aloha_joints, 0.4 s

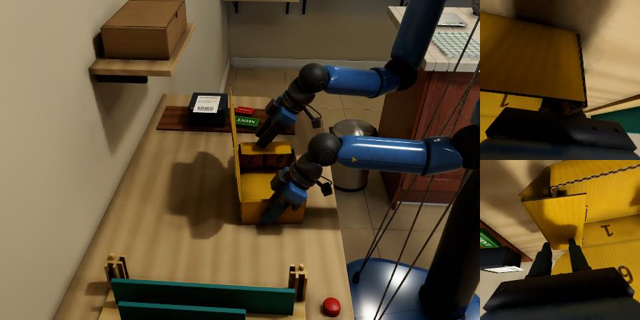R joints -20 4 102 -17 -77 27, 557 -111 102, 55 -11 -83, 15 99 -3, 35. L joints -13 6 87 -6 -60 7, 587 123 28, 55 -3 -84, 11 99 3, 16. Torso joints 831. Base. Camera 770 907 755, -12 -81 -57, -99 15 0
[-0.219, 0.110, 1.516, -0.101, -1.055, 0.126, 0.17, -0.347, 0.074, 1.789, -0.300, -1.348, 0.476, 0.37, 0.831, 0.000, 0.000, 0.000]

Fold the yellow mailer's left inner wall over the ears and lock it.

[-0.216, 0.104, 1.501, -0.100, -1.025, 0.126, 0.14, -0.273, 0.061, 1.864, -0.294, -1.489, 0.663, 0.37, 0.830, 0.000, 0.000, 0.000]
